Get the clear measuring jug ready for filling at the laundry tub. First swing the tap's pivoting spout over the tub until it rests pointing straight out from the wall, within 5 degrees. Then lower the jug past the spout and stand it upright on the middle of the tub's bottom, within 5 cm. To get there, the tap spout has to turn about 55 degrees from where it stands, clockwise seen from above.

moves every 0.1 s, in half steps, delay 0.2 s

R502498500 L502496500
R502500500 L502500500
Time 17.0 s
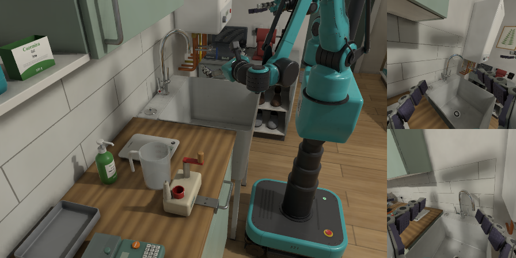C534 R577581651403507479483537591116e653504603 L521594510458507591583462541116e596514486

R504510501e500512502 L504510501e498514500
R504524501e500528500 L504524501e498528500
R504540501e500544500 L502538500e500544500
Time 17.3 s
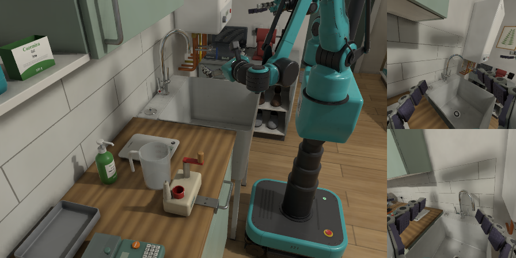C534 R577581651403507479483537591116e653504603 L521594510458507591583462541116e595515486

R502552500e499552506 L502550498e496554497
R502562500e495556521 L502562500e489562492
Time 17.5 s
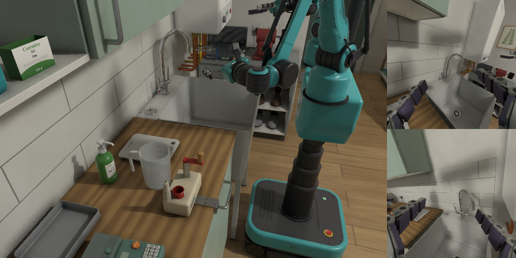C534 R577585651403507479483537591116e653508603 L521598510458507591583462541116e595518486

R502562500e495556519 L502564500e489562492
R502556500e498554512 L502558500e493558495
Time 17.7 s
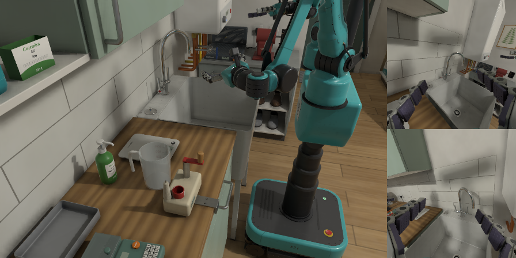C534 R577589651403507479483537591116e653512605 L521602510458507591583462541116e595523485

R502550500e499552504 L502550500e498554498
R504550499e500552500 L504548499e500552500
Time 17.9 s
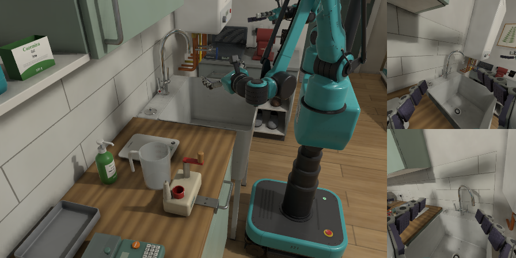C534 R577595651403507479483537591116e653517606 L521608510458507591583462541116e594529485

R504550499e500552502 L504548501e500552500
R504550501e500552500 L504548501e500552500
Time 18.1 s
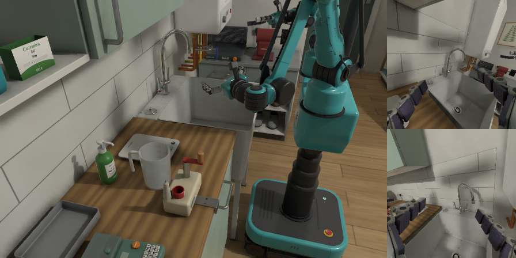C534 R577599651403507479483537591116e653522606 L521612510458507591583462541116e594533485

R502548500e500552498 L502548500e500552500
R502548500e500552500 L502548500e500552500
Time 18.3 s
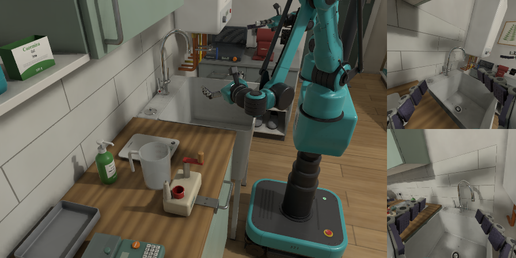C534 R577605651403507479483537591116e653526606 L521618510458507591583462541116e594538485

R502548498e500552498 L502548500e500552500
R502548500e500552498 L502548500e500552500
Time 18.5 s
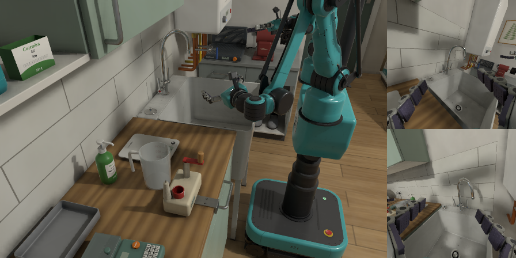C534 R577608651403507479483537591116e653531606 L521621510458507591583462541116e594542485

R502548500e500552500 L502548500e500552500
R502542500e501550492 L502542500e504548503
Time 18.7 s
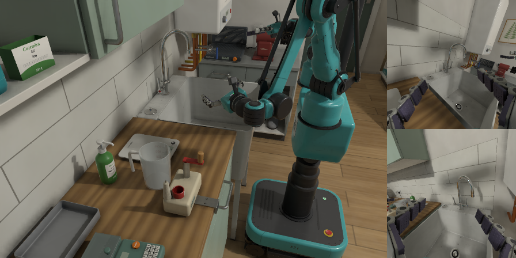C534 R577614651403507479483537591116e653535606 L521627510458507591583462541116e594547485

R502532500e505546481 L502532500e511542508
R504518501e505530483 L502518498e509526508
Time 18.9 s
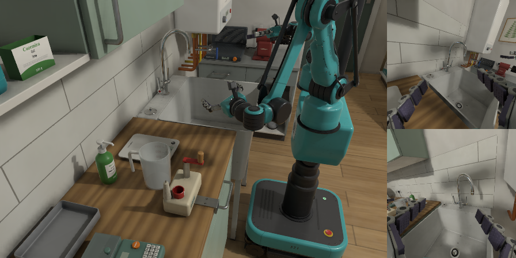C534 R577618651403507479483537591116e653540605 L521631510458507591583462541116e594551485

Re501514492 L504506499e506512503
hold
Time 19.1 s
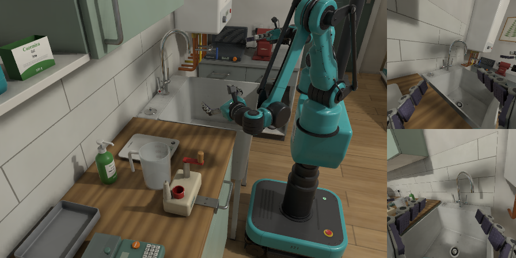C534 R577620651403507478483537591116e653543603 L521633510458507591583462541116e595554486

hold
hold
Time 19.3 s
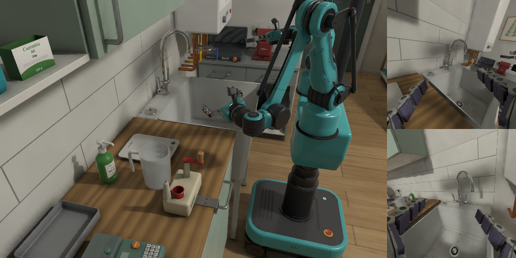C534 R577621651403507478483537591116e654544603 L521634510458507591583462541116e596554486

hold
R489498502503502496460
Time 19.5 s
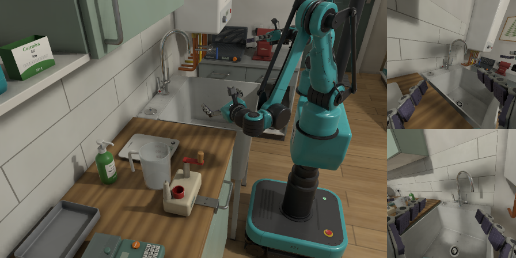C534 R577621651403507479483537591116e653544603 L521634510458507591583462541116e595554486

R475500506505504493460
R445500511510506485460
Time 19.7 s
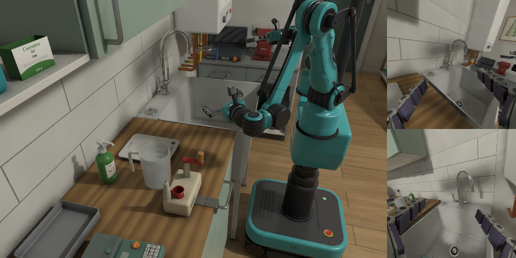C534 R577621651403507479483537591116e654544603 L521634510458507591583462541116e595554486

R420502517516510478465
R397502524521512473500
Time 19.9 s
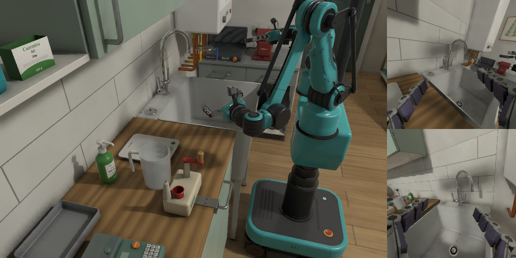C534 R574621652403510480485536592085e654543600 L521634510458507591583462541116e595554486

R386502526523514469500
R380502529522514465500
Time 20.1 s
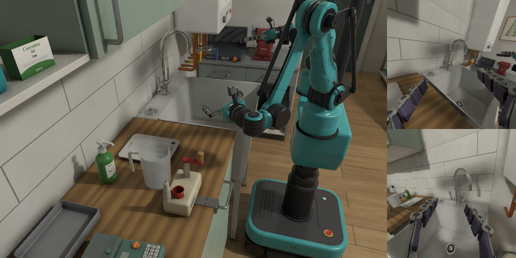C534 R564622654403520484491531595063e655543595 L521634510458507591583462541116e595554486

R380500529522514465500
R378498529520514465500
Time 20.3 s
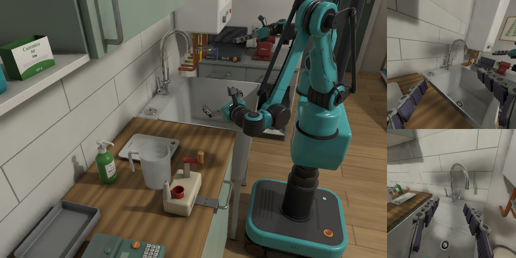C534 R556622656405528488496527596063e657543593 L521634510458507591583462541116e595554486

R378498529520512465500
R378498529518512464500 L502496500
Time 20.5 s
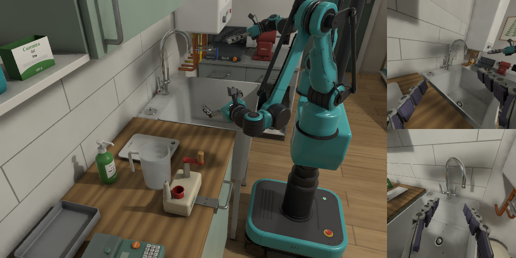C534 R545622658408539493502521598063e656543594 L521634510458507591583462541116e595554486

R378500531516510464500
R378502529514508464500
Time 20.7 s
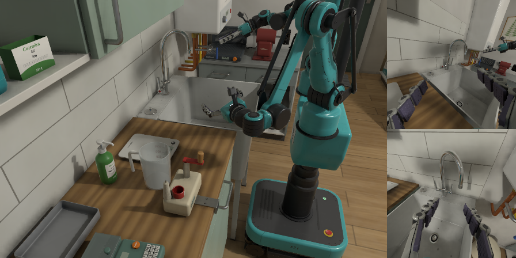C534 R534623661413549499507515599063e653543597 L521634510458507591583462541116e596554486

R376506529512508463500
R378516527511506467500
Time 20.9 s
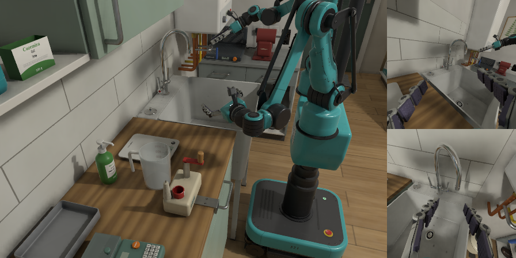C534 R523623663419559503511509599063e647544602 L521634510458507591583462541116e596554486

R384530526508504475500
R401548521505504485500
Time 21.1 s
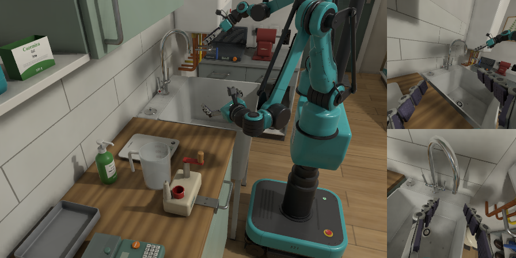C534 R512624665426567507513504599063e639546606 L521634510458507591583462541116e596554486

R421560516
R444554509
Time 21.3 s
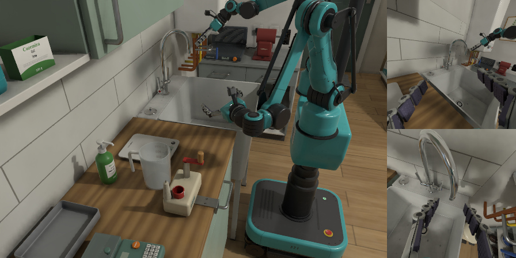C534 R502627667432573509514501599063e630548611 L521634510458507591583462541116e596554486

R464540508500500500460
R481522505500500500460
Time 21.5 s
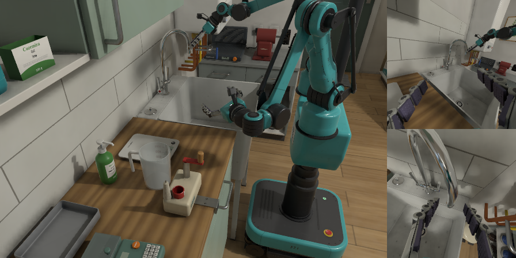C534 R494634669433574510516500599063e623551614 L521634510458507591583462541116e596554486

R491510503500500500460
R498502500500500500469
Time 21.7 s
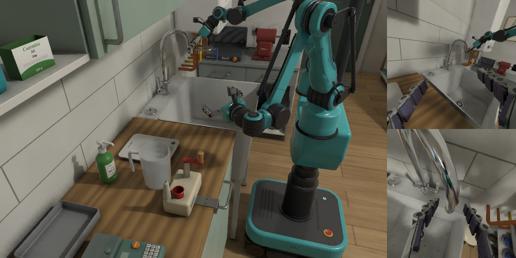C534 R492636669433574510515500599056e621553615 L521634510458507591583462541116e596554486

hold
R502498500
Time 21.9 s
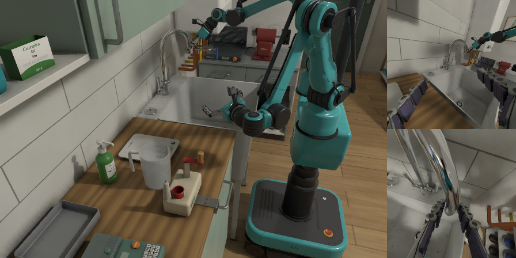C534 R491637669433574510516500599022e620553615 L521634510458507591583462541116e596554486

hold
hold
hold
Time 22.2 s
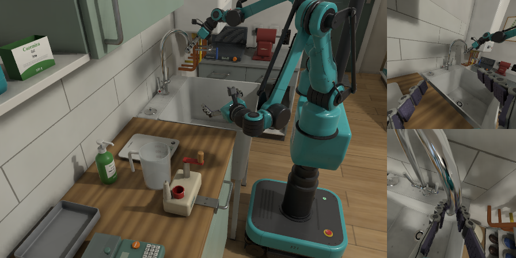C534 R491637669433574510516500599022e620553615 L521634510458507591583462541116e596554486

hold
R507498493
R513498484500498500500
R526498466500494498500
R535498449500492498500
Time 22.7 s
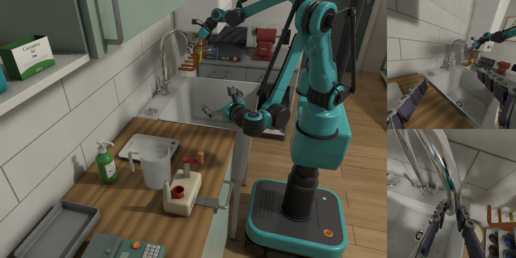C534 R492637669433574510516500599022e621552615 L521634510458507591583462541116e596554486

R542498428501490496500
R543498412499490496500
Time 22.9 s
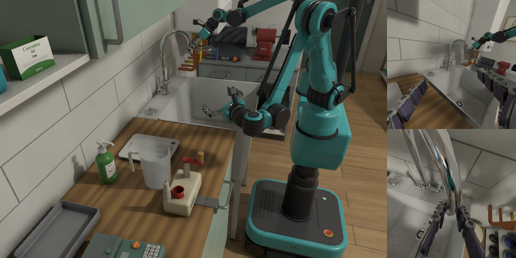C534 R494637665434574509514500599022e623551613 L521634510458507591583462541116e596554486

R536498401499488496500
R529498395499488496500
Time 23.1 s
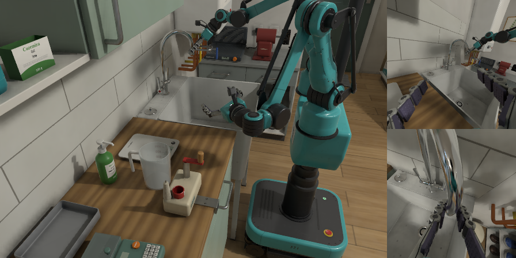C534 R498637658434575508511499599022e627549610 L521634510458507591583462541116e596554486

R517498393499488496500
R509498394499488496500
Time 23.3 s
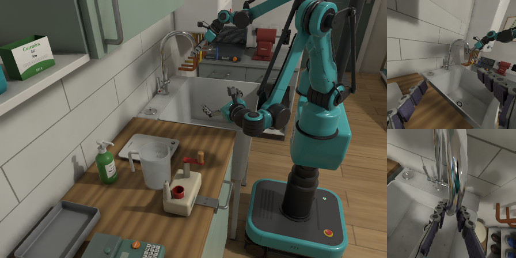C534 R501637649435576506508499600022e631547606 L521634510458507591583462541116e596554486

R499498405499488496500
R495498418498490498500
